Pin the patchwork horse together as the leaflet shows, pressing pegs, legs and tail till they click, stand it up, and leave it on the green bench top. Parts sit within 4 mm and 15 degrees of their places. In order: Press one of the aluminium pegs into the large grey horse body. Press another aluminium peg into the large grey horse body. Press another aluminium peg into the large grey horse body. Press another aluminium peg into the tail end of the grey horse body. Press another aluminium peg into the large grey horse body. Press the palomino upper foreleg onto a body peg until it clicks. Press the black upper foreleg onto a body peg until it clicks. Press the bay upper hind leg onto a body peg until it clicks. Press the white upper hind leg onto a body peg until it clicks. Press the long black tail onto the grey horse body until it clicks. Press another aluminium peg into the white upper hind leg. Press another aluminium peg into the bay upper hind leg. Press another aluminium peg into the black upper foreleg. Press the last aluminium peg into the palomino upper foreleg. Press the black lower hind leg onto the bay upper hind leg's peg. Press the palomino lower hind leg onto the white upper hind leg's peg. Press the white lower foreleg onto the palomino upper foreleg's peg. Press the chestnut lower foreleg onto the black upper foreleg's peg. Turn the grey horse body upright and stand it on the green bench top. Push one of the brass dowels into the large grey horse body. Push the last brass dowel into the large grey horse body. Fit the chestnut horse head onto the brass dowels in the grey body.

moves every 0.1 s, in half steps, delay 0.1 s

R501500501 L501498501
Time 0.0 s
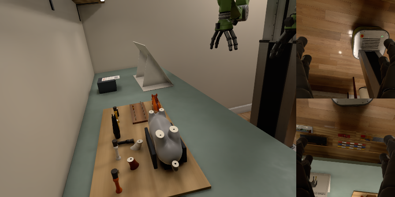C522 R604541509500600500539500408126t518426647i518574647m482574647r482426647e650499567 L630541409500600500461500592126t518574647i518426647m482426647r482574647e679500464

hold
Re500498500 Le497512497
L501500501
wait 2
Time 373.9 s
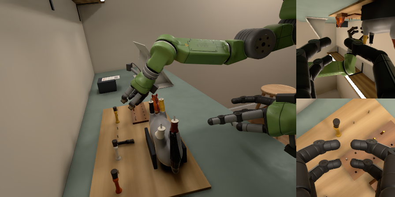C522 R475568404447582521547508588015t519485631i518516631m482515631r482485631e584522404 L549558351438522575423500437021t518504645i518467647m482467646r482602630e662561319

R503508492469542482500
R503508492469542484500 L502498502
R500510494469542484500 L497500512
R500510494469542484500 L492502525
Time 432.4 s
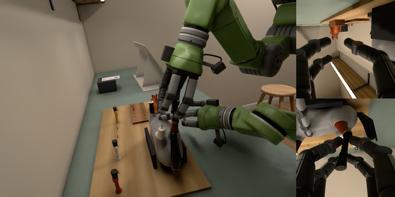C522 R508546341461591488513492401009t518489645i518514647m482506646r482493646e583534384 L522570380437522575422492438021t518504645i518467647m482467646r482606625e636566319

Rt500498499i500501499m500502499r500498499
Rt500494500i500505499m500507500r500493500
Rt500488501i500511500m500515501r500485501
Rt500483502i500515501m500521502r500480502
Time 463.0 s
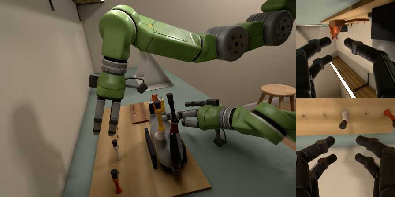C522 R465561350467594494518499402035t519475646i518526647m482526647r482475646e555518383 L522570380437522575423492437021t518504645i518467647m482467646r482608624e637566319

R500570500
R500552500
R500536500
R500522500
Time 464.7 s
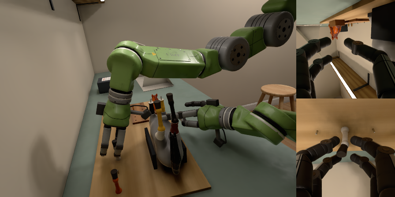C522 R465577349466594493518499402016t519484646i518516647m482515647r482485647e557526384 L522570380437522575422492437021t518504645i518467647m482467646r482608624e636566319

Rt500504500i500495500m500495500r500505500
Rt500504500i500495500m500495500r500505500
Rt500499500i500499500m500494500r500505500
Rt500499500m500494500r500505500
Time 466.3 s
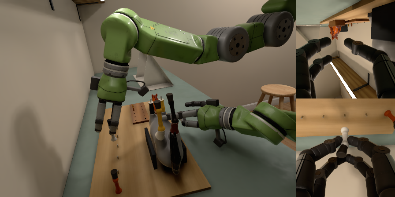C522 R466557349466594493518499402005t519488646i518510646m482505645r482495645e556519383 L522570380437522575422492437021t518504645i518467647m482467646r482608624e636566319

R529426518
R546438528
R559448537
R571458544502498498500
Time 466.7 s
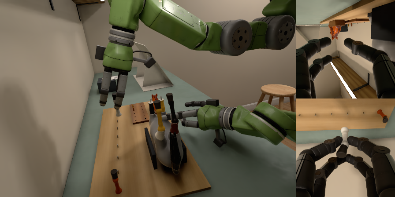C522 R473542354466594493518499402005t519488646i518510646m482505645r482495645e558515385 L522570380437522575422492437021t518504645i518467647m482467646r482608624e636566319

R577462546
R579464546
R577464546
R573472544
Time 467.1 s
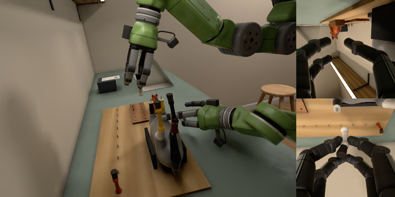C522 R490533364465594493519499402005t519488646i518510646m482505645r482495645e569518390 L522570380437522575422492437021t518504645i518467647m482467646r482608624e636566319

R565484539
R542510523
R517532509
R502536502
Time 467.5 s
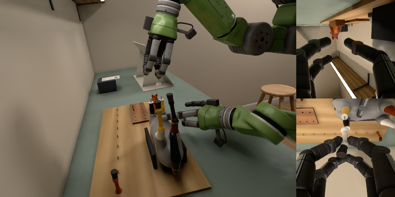C522 R501531370466594493519500402005t519488646i518510646m482505645r482495645e579519395 L522570380437522575422492437021t518504645i518467647m482467646r482608624e636566319

R498528500
R500518500
R500510500
hold
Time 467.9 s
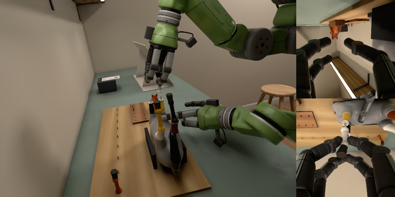C522 R502536371466594493519500402005t519488646i518510646m482505645r482495645e580523396 L522570380437522575422492437021t518504645i518467647m482467646r482608624e636566319

hold
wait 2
R500508500
R500514498500502498500
R498512498
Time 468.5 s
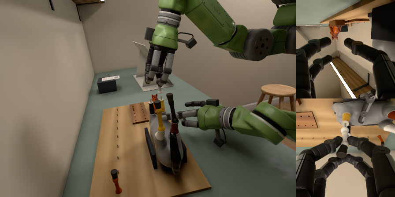C522 R502537371467594494519500402005t519488646i518510646m482505645r482495645e580524396 L522570380437522575422492437021t518504645i518467647m482467646r482608624e636566319

R498508498
R500508500
R500508500
R500508500
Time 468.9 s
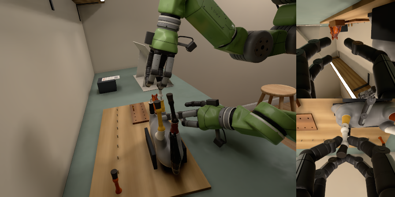C522 R502539371467594494518500402005t519488646i518510646m482505645r482495645e581525396 L522570380437522575422492437021t518504645i518467647m482467646r482608624e636566319

R498508500
hold
hold
R500500500
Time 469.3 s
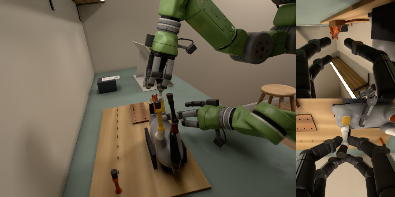C522 R501541371467594494518500402005t519488646i518510646m482505645r482495645e581526396 L522570380437522575422492437021t518504645i518467647m482467646r482608624e636566319

hold
hold
R500504500e504498502
R500506500e504500502
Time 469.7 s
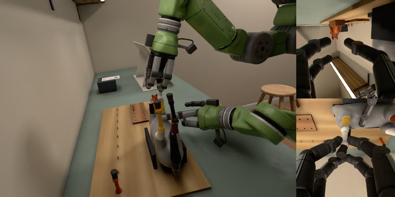C522 R502541371467594494518500402005t519488646i518510646m482505645r482495645e581526396 L522570380437522575422492437021t518504645i518467647m482467646r482608624e636566319

R500506500e502502502
R498506500e500504500
Re500502500
hold
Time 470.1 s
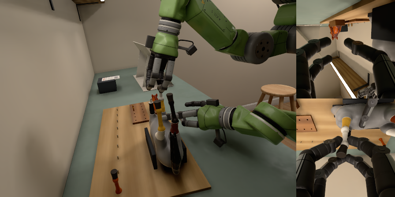C522 R502542371467594494518500402005t519488646i518510646m482505645r482495645e581526396 L522570380437522575422492437021t518504645i518467647m482467646r482608624e636566319

hold
Rt500512494i500482492m500484492r500515492
Rt500504499i500494498m500494498r500505498
Rt500499500i500501500m500501500r500499500
Rt500499500i500501500m500501500r500499500
Rt500498500i500502500m500502500r500499500
Rt500498500i500502500m500502500r500498500
Rt500494500i500505500m500507500r500493500
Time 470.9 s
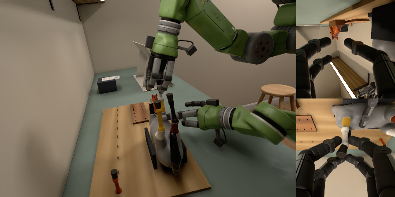C522 R501542371467594494518500402010t519486647i518512647m482507646r482492646e581526396 L522570380437522575422492437021t518504645i518467647m482467646r482608624e636566319

Rt500489499i500511499m500515500r500486500
Rt500489500i500512500m500516501r500484501
Rt500494500i500509500m500513500
Rm500507500
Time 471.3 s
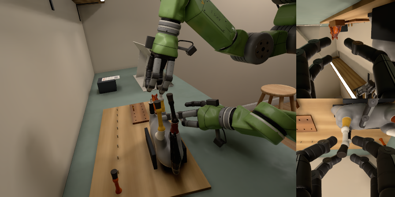C522 R501542371467594494518500402028t519477646i518521646m482519646r482482646e581526396 L522570380437522575422492437021t518504645i518467647m482467646r482608624e636566319

Rr500497500
hold
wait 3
R500500498
R500494498
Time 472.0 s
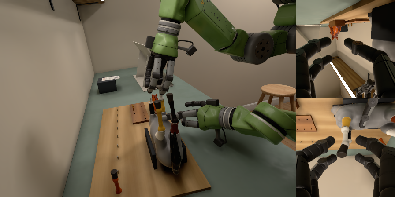C522 R501542371467594494518500402034t519475647i518525647m482525646r482475646e581526396 L522570380437522575422492437021t518504645i518467647m482467646r482608624e636566319

R500486500
R500474500
R500464500
R498458500
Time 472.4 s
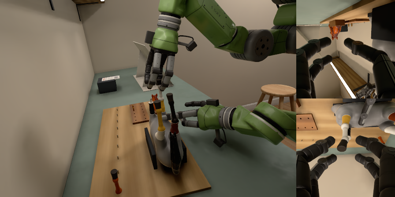C522 R502538371467594494518500402034t519475647i518525647m482525646r482475646e581524396 L522570380437522575422492437021t518504645i518467647m482467646r482608624e636566319

R498460500
R498476504
R498490506
R500498504
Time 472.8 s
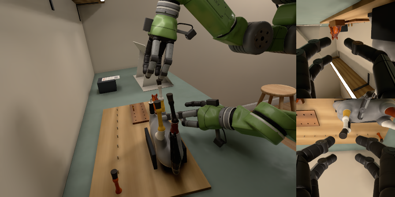C522 R501531371467594494518500402034t519475647i518525647m482525646r482475646e579518396 L522570380437522575422492437021t518504645i518467647m482467646r482608624e636566319

R500500502
hold
hold
R498502500t500503500i500497500m500498500r500503500
R498504500t500505500i500495500m500495500r500505500
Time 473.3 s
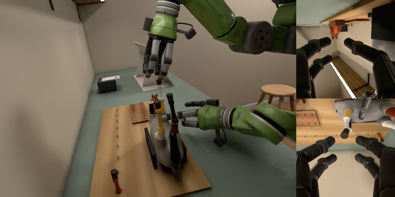C522 R501531372467594494518500402034t519475647i518525647m482525646r482475646e579518396 L522570380437522575422492437021t518504645i518467647m482467646r482608624e636566319

Rt500505500i500495500
Rt500505500i500495500m500495500r500505500
Rt500505500i500495500m500495500r500505500
Rt500505500i500495500m500495500r500505500
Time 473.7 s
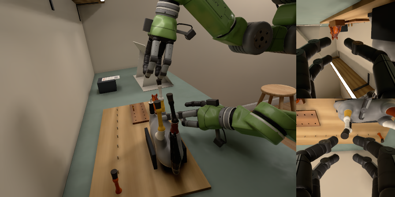C522 R501531372467594494518500402023t519481647i518520647m482520646r482480646e579519396 L522570380437522575422492437021t518504645i518467647m482467646r482608624e636566319

Rt500505500i500495500m500495500r500505500
Rt500505500i500495500m500495500r500505500
Rt500505500i500495500m500495500r500505500
Rt500505500i500495500m500495500r500505500
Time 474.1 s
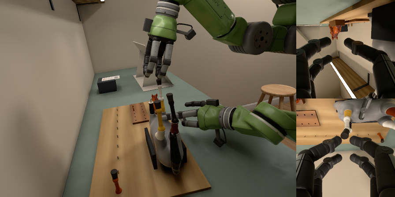C522 R501531372467594494518500402011t519487647i518514647m482515646r482486647e579519396 L522570380437522575422492437021t518504645i518467647m482467646r482608624e636566319

Rt500505500i500495500m500495500r500505500
Rt500505500i500495500m500495500r500505500
Rt500505500i500495500m500495500r500505500
Ri500495500m500495500r500505500
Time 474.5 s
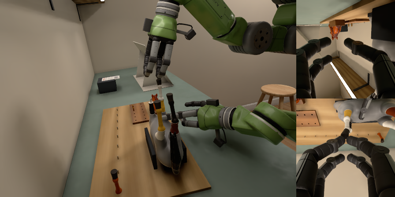C522 R501531372467594494518500402000t519494647i518508647m482508647r482492647e579519396 L522570380437522575422492437021t518504645i518467647m482467646r482608624e636566319

R500504500t500504498i500493497m500494497r500506497
R500506500t500518490i500473485m500475486r500525486
R500510500t500514493i500479489m500481490r500519490
R500514500t500506498i500491496m500492497r500508497
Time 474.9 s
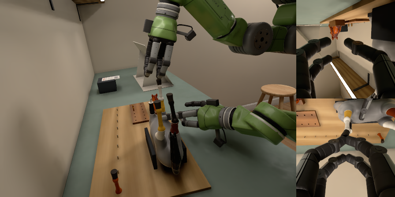C522 R501532372467594494518500402000t519495646i518506646m482505646r482495646e580519396 L522570380437522575422492437021t518504645i518467647m482467646r482608624e636566319

R500520498t500511495i500484492m500486493r500514493
R500526498t500526483i500464474m500465475r500535475
R500532498t500538469i500450451m500451453r500549452
R498536498t500539467i500449447m500450449r500550449
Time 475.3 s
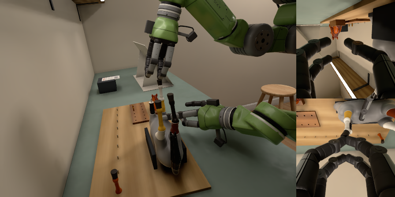C522 R502533372467594494518500402000t518496645i518506646m482505645r482495646e580520396 L522570380438522575422492437021t518504645i518467647m482467646r482608624e636566319

R498536500i500449448m500451450
R496536500i500449449
Rt501534473i500449452m500453454r500548453
Rt501532475i500449453m500453455r500547454
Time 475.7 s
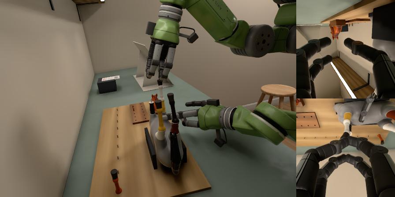C522 R503533372467594494518500402000t518500642i518508646m482504645r482496645e580521396 L522570380438522575422493438021t518504645i518467647m482467646r482608624e636566319

R494528500t501532476r500547455
R492520499t501521486i500460470m500464472r500536471
R490510499t501497499i500489492m500493493r500507493
R490500499t501478504i500514500m500517501r500483501
R492492501t500477504i500517501m500519502r500481502
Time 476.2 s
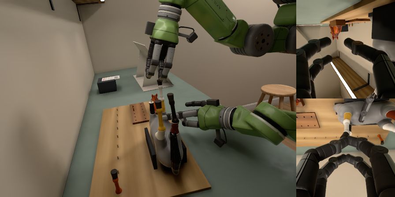C522 R502533372468594494518500402000t518499643i518508646m482505645r482495645e580520396 L522570380438522575422492438021t518504645i518467647m482467646r482608624e636566319

R496488502m500518503r500482503
R498484500
R500476498
R496468496
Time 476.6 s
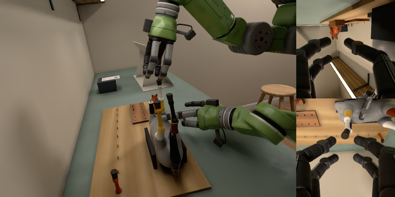C522 R501531372468594494518500402031t518476647i518523647m482523647r482477647e579518396 L522570380437522575422492437021t518504645i518467647m482467646r482608624e636566319

R486480477500502500500
R473500458500506500500
R461520437500506502500
R452530424500506502500
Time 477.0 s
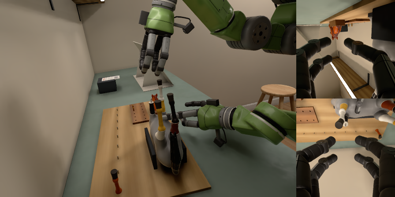C522 R499527367467594495516500401033t518476647i518524647m482524647r482476647e576515393 L522570380437522575423492437021t518504645i518467647m482467646r482608624e636566319

R450536418500508502500e464506453
R450538418498508502500
R450538418498508504500
R450536418500508504500
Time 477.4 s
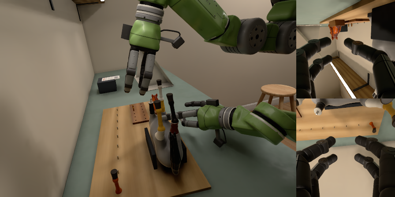C522 R488534351467594497510500401033t518476647i518524647m482524647r482476647e567515383 L522570380437522575423492437021t518504645i518467647m482467646r482608624e636566319

R450538418500508504500
R452538420498508504500
R456544426498506504500
R461552437498504502500
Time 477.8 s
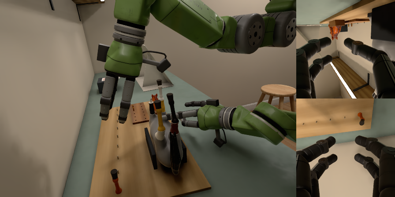C522 R478542333466594499504501400033t518476647i518524647m482524647r482476647e559512372 L522570380437522575423492437021t518504645i518467647m482467646r482608624e636566319

R470564451498504502500
R481576466
R489590483
R494596496498500502500
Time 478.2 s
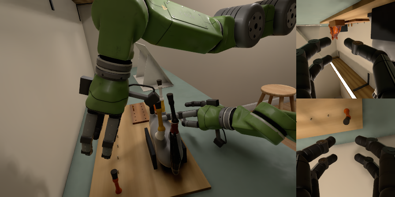C522 R471555322465594501501501400033t518476647i518524647m482524647r482476647e555508366 L522570380437522575422492437021t518504645i518467647m482467646r482608624e636566319

R498588500
R500572502
R500554500
R500538500
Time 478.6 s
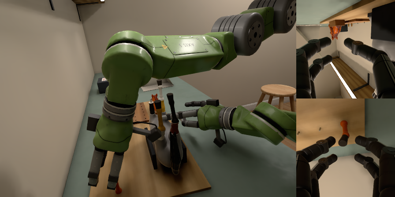C522 R470573322465594500501501400033t518476647i518524647m482524647r482476647e556512366 L522570380437522575423492437021t518504645i518467647m482467646r482608624e636566319

R500522500
R500514502
hold
hold
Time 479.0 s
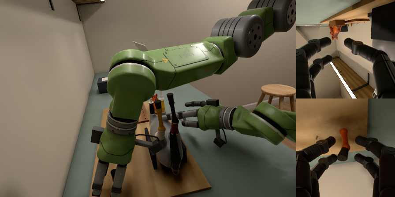C522 R470579322465594500501500400033t518476647i518524647m482524647r482476647e555513366 L522570380437522575422492437021t518504645i518467647m482467646r482608624e636566319

hold
Rt500506500i500495500m500495500r500505500
hold
Rt500506500i500495500m500495500r500505500
Rt500506500i500495500m500495500r500506500
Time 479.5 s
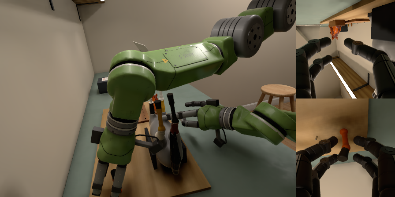C522 R470579322465594500501500400024t518481647i518521647m482521647r482479647e555513366 L522570380437522575422492437021t518504645i518467647m482467646r482608624e636566319

Rt500506500i500495500m500495500r500505500
Rt500506500i500495500m500495500r500506500
Rt500506500i500495500m500495500r500506500
Rt500506500i500495500m500495500r500506500
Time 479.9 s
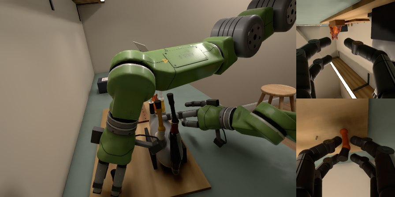C522 R470579322465594500501500400012t518487647i518515647m482515647r482485647e555513366 L522570380437522575422492437021t518504645i518467647m482467646r482608624e636566319

Rt500506500i500495500m500495500r500506500
Rt500500499i500499500m500495500r500506500
Rm500495500r500506500
Rm500495500
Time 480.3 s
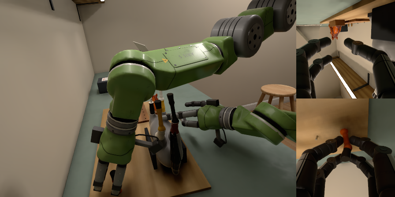C522 R470579322465594500501500400009t518489647i518514648m482510647r482492647e555513366 L522570380437522575423492437021t518504645i518467647m482467646r482608624e636566319

Rt500502499i500497499m500499499r500502499
Rt500508497i500488495m500491495r500509495
Rt500514494i500480491m500483491r500517490
Rt500517492i500475488m500478488r500522487
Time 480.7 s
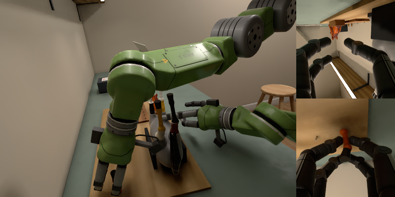C522 R470579322465594500501500400007t518490646i518512647m482507646r482495646e555513366 L522570380437522575422492437021t518504645i518467647m482467646r482608624e636566319

Ri500477489
hold
R502498500m500480489
R502494500
